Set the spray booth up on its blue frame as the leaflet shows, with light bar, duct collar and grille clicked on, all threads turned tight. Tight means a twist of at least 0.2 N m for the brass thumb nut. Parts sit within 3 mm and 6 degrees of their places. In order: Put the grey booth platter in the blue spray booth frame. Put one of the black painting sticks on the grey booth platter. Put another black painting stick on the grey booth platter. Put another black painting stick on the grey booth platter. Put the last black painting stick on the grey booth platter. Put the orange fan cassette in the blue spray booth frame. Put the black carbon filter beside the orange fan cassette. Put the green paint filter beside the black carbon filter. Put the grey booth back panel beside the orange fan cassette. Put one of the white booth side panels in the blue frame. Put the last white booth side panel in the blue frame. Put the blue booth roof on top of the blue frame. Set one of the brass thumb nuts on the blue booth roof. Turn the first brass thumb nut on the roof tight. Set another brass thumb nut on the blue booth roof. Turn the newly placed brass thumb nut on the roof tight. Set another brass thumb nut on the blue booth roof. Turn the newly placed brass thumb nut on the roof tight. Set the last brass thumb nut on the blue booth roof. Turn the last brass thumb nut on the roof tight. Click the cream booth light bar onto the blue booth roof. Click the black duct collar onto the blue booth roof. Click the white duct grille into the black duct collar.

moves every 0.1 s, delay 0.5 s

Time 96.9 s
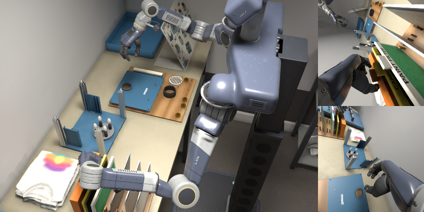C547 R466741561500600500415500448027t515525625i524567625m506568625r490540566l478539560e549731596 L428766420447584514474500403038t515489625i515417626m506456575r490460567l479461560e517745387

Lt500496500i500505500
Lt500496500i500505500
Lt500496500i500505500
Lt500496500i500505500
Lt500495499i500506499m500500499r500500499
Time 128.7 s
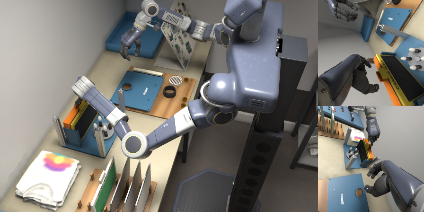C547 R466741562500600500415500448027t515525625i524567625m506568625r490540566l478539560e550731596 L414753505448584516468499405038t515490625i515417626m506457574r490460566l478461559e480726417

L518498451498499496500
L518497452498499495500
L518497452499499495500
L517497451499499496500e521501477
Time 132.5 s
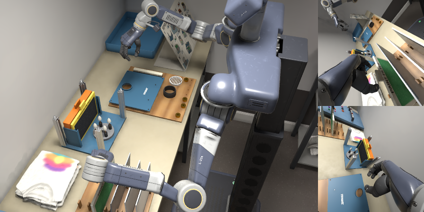C547 R466741562500600500415500448027t515525625i524567625m506568625r490540566l478539560e550731595 L445759415470595508474500403038t515490625i515417626m506457574r490460566l478461559e520736377

L502504500
L502503500e500498498
hold
hold
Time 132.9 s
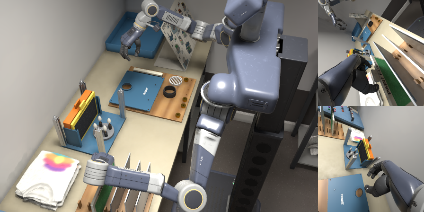C547 R466741562500600500415500448027t515525625i524567625m506568625r490540566l478539560e550731595 L445764415470595508474500403038t515490625i515417626m506457574r490460566l478461559e521738379

hold
Lt500495500i500505500
hold
hold
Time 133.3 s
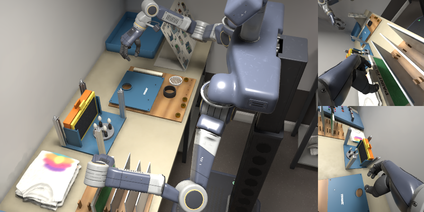C547 R466741562500600500415500448027t515525625i524567625m506568625r490540566l478539560e550731596 L445766415470595508474500403038t515490625i515417626m506457574r490460566l478461559e522738378

Lt500496500i500505500
Li500506500
Lt500496500i500506500
Lt500496500i500506500
Lt501500500i500502500
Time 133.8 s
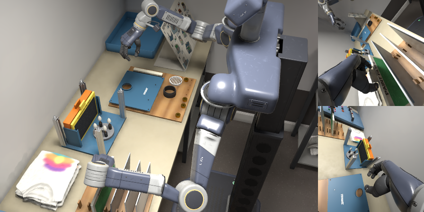C547 R466741562500600500415500448027t515525625i524567625m506568625r490540566l478539560e550731596 L445766415470595508474500403031t515485625i515421626m506457574r490460566l478461559e522738378

Lt501494499i501507499r500500499
Lt501489498i502512497m500500497r500500497l501500497
Lt501485497i502515496
Lm500500497r500500497
Lt501484497i501515497m500500497r500500497l501500498
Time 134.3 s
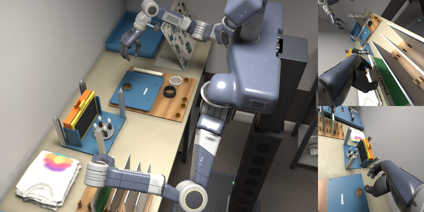C547 R466741562500600500415500448027t515525625i524567625m506568625r490540566l478539560e550731596 L445766415470595508474500403026t515483625i515427626m506457574r490460566l478461559e522738378

Lm500500497l500500498
Lm500500497r500500497l500500498
Lm500500497r500500497l500500498
hold
L501495500m500500497r500499498l500499498
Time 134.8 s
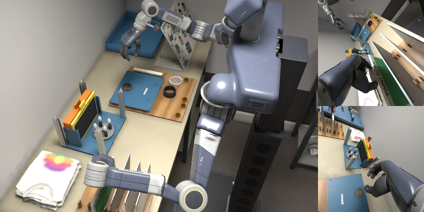C547 R466741562500600500415500448027t515525625i524567625m506568625r490540566l478539560e550731596 L445766415470595508474500403024t515482624i515428625m506456570r490460562l479460556e522738378

L501488500
L501481501
L501476501m500499498r499499499l500499499
L502473500
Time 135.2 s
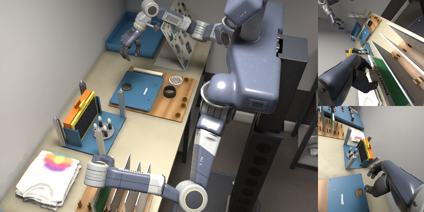C547 R466741562500600500415500448027t515525625i524567625m506568625r490540566l478539560e550731596 L445766415470595508474500403024t515481624i515428625m506456566r490460559l479460553e522738378

L501471500
L500469504t500485498r500499499e489484495
L498465510e485481496
L496463518500501500500e480480499
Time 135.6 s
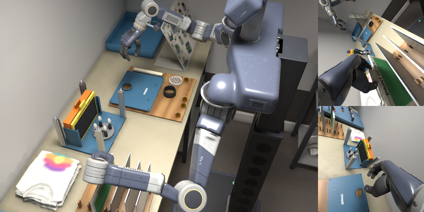C547 R466741561500600500415500448027t515525625i524567625m506568625r490540566l478539560e550731596 L445759416470595508474500403024t515481624i515428625m506456564r490459557l478459552e520735377

L494462526e476478502
L492461531e473477505
L492460533e472474507
L492460532500501500500
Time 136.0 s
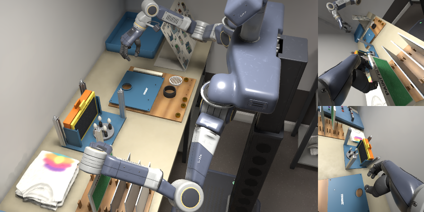C547 R466741561500600500415500448027t515525625i524567625m506568625r490540566l478539560e550731596 L444745417470595508474500403025t515482625i515428625m506455563r490458556l478459551e515729375

L492460532
L492462534
L491467537
L489474542501501501500e474476522
